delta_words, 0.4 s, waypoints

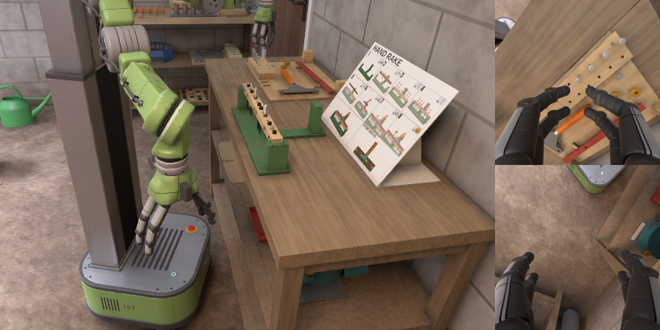R -123 551 615, 0 100 0, 77 0 64, 126, tips 18 -74 147, 18 74 147, -18 74 147, -18 -74 147. L 85 460 1677, 0 100 -1, 55 1 84, 22, tips 18 19 146, 18 -19 146, -18 -19 146, -18 18 146. Base. Camera 1399, 2 54 84, 100 -4 0

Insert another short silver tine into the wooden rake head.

R right 0 tipaway 0i500500500m500500500 L down 64 away 3 tipaway 0 open 1t500500500i500500500m500500500r500500500 B500500500
